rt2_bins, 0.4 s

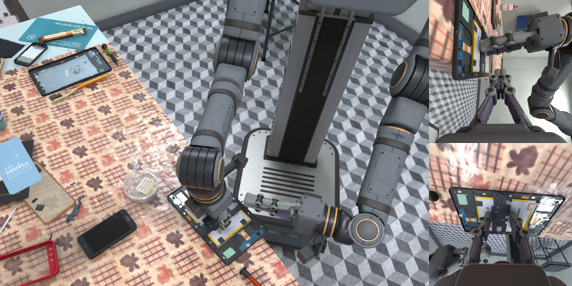R 529 -215 26, -16 11 -98, -57 -82 0, 37. L 495 -144 55, -14 -99 -9, -2 -9 100, 0. Camera 909 -164 756, -62 -10 -78, -20 98 3

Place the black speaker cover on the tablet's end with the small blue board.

0 130 130 137 129 128 128 181 128 128 128 128 128 128 255
